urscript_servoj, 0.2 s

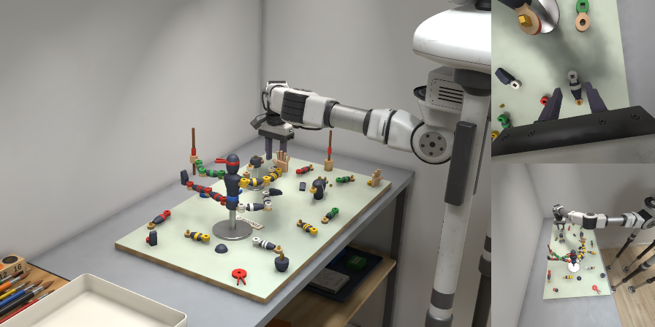R joints -13 92 103 63 81 80 -139, 853 -201 71, -2 0 -100, 100 -1 -2, 44. Torso joints 669. Base. Camera -317 1373 866, 59 -71 -38, -77 -64 1
servoj([-0.2199, 1.6128, 1.8024, 1.0982, 1.4152, 1.3971, -2.4183])
rq_move(154)
set_torso([0.669])
set_base([0.000, 0.000, 0.0000])

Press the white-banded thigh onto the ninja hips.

servoj([-0.1967, 1.6027, 1.8074, 1.0783, 1.4256, 1.3834, -2.4125])
set_base([0.000, 0.000, 0.0001])
